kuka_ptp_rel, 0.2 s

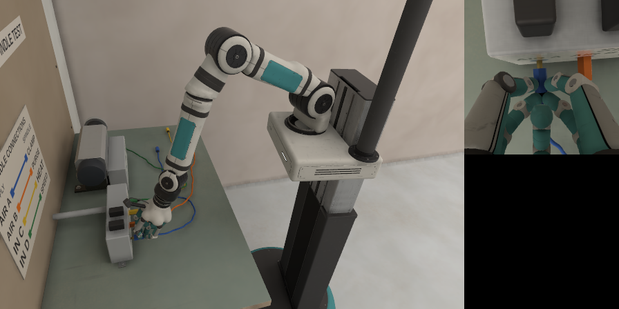R joints -18 56 107 47 -8 109, 612 152 72, 40 2 -92, -69 -65 -32, 17, tips 0 -20 147, 19 -6 147, 5 7 144, 12 -17 93, -7 -1 143. Torso joints 863. Base. Camera 479 903 904, -15 -82 -56, -99 14 7

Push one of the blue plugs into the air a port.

PTP_REL {A1 -0.01, A2 0.26, A3 0.45, A4 -7.16, A5 -1.89, A6 7.09}
GRIP(2.2)
